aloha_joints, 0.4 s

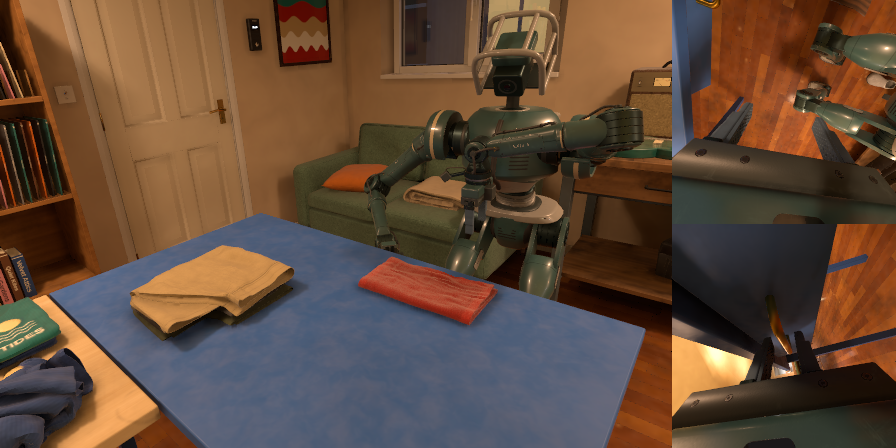R joints 11 51 -50 101 -131 -17 -94, 479 -154 693, 77 63 -5, -6 0 -100, 30. L joints 111 20 -104 114 110 -77 0, 339 25 850, -7 0 -100, -100 -2 7, 84. Torso joints 244. Base. Camera 1421 423 1311, -71 -59 -37, -62 78 -6
[1.938, 0.351, -1.812, 1.982, 1.917, -1.344, -0.006, 0.76, 0.184, 0.884, -0.866, 1.764, -2.289, -0.293, -1.638, 0.27, 0.244, 0.000, 0.000, 0.000]

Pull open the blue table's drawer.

[1.938, 0.351, -1.812, 1.982, 1.917, -1.344, -0.006, 0.76, 0.221, 0.843, -0.877, 1.733, -2.294, -0.269, -1.638, 0.27, 0.244, 0.000, 0.000, 0.000]
